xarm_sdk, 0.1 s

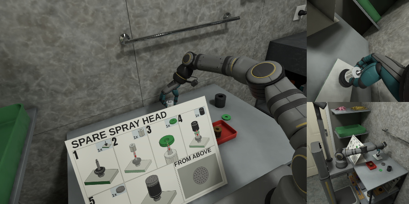R 624 35 102, -2 0 -100, 31 95 -1, 27, tips 12 20 104, 18 59 105, 3 59 104. Base. Camera 4 336 575, 79 -28 -55, -40 -91 -10
arm.set_servo_cartesian([624.3, 35.4, 101.9, -179.5, -0.8, 161.6])
arm.set_gripper_position(280)
arm.move_thumb(12.1, 19.8, 104.1)
arm.move_index(18.4, 58.6, 104.8)
arm.move_middle(3.4, 59.2, 104.4)
base.move(0.0, 0.0, 0.0)

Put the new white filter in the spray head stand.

arm.set_servo_cartesian([624.4, 35.2, 90.4, -179.6, -0.6, 161.6])
arm.set_gripper_position(123)
arm.move_thumb(14.2, 40.8, 98.1)
arm.move_index(16.7, 44.8, 101.0)
arm.move_middle(3.8, 51.9, 102.0)
base.move(0.0, -0.2, 0.0)
